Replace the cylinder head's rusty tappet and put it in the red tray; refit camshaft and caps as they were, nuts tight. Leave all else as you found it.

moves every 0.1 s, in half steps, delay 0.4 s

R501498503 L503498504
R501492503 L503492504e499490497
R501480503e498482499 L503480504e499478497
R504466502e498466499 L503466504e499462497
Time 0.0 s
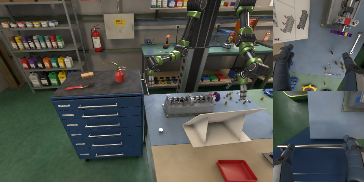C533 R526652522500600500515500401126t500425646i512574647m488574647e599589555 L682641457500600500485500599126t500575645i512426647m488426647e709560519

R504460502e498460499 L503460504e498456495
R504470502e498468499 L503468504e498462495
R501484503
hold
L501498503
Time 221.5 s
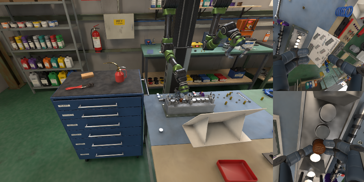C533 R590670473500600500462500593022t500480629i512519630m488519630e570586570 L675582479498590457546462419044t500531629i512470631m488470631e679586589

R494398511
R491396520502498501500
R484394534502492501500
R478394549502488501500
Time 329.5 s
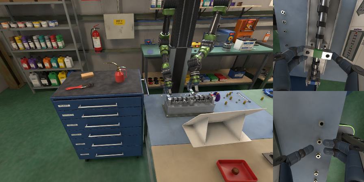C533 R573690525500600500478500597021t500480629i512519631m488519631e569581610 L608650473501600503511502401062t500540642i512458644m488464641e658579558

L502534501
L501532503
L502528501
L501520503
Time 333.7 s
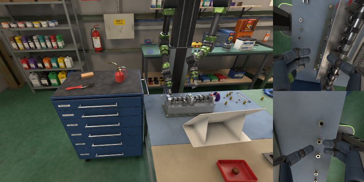C533 R573690525500600500478500597021t500480629i512519631m488519631e569581610 L616653500500600501519501402036t500527630i512475631m488474631e671586577

L514602558t500499500i500501500m500502500
L514604558500498500500i500501500
L514598555499498502500
L512582545
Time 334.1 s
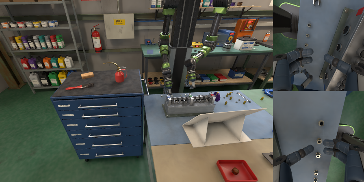C533 R573690525500600500478500597021t500480629i512519631m488519631e569581610 L620667514500600500520500402024t500521630i512480631m488479631e678586585

L509558534499498502500
L505532521
hold
hold
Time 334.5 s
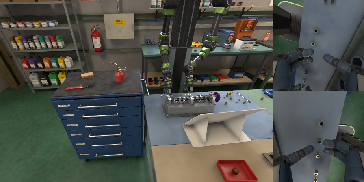C533 R573690525500600500478500597021t500480629i512519631m488519631e569581610 L622685523500600500522500402023t500520630i512481630m488481631e679586585

L500500500
hold
hold
R502502501 L502502501
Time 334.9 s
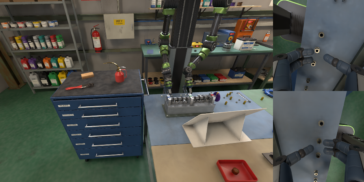C533 R573690525500600500478500597021t500480629i512519631m488519631e569581610 L623690527500600500522500402023t500520630i512481630m488481631e678586585

R502514501 L502514501
R504526502 L501526503
R502532501 L499532502
R502530501 L499528502
R502524501 L502524501
R501520503 L502520501
R501514503 L500514500
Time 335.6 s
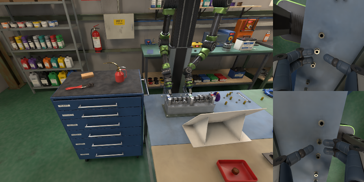C533 R573692525500600500478500597021t500480629i512519631m488519631e569582608 L623692527500600500522500403023t500520630i512481630m488481631e677586584

hold
hold
Rt500503501i500496500m500495500 Lt500496500i500504500m500504500
Rt500504501i500495500 Li500505500m500505500
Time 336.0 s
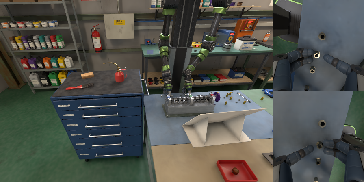C533 R573697525500600500478500597021t500480629i512519631m488519631e569583605 L623697527500600500522500402023t500520630i512481630m488481631e674586582

Ri500495500m500494500 Lt500496500m500505500
Rt500505501i500495500m500494500 Lt500496501i500505500m500505500
Rt500505501i500495500m500494500 Lt500496501i500505500m500505500
Ri500495500m500494500 Lt500496501i500505500m500505500
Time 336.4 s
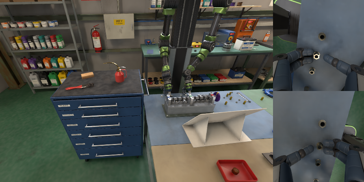C533 R573698525500600500478500597020t500481629i512518631m488518631e569583605 L623698527500600499522499403021t500520629i512482630m488481631e673586581

Rt500505500i500495499m500494499 Lt500496501i500505500m500505500
Rt500499500i500494499m500494499 Lt500496501i500505500m500505500
Rt500499500i500494499m500499499 Lt500499499i500501499m500501499
Ri500494499 Lt500498498i500502498m500503498
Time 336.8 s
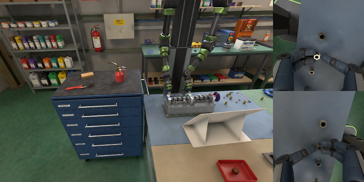C533 R573698524500600500478500597007t500487629i512512631m488511631e569583604 L623698527500600499522499403010t500514629i512487630m488487631e673586581

Rt500503499i500499499m500498499 Lt500497497m500503497
Rt500506498i500498498m500496498 Lt500496498i500503498m500504498
Ri500498497
Rt500505498 Lt500497499
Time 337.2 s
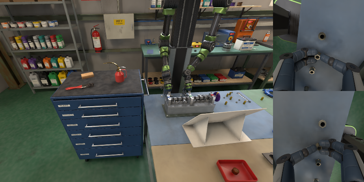C533 R573698525500600500478500597004t500488630i512510631m488508632e569583605 L623698527500600499522499402005t500511630i512490631m488490632e673586581

hold
Rm500495497
hold
hold
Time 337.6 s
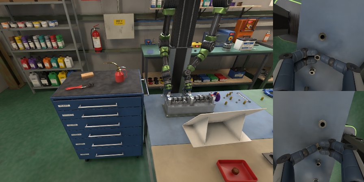C533 R573698525500600500478500597003t500488629i512509631m488509631e569583605 L623698527500600500522500403004t500511628i512490630m488490631e673586581

R501492503 L502492501
R501480503 L502480501
R500458496500496500500 L504462497500496500500
R498438490500488500500 L506444494500492500500
R497416476500472500500 L513424480500478500500
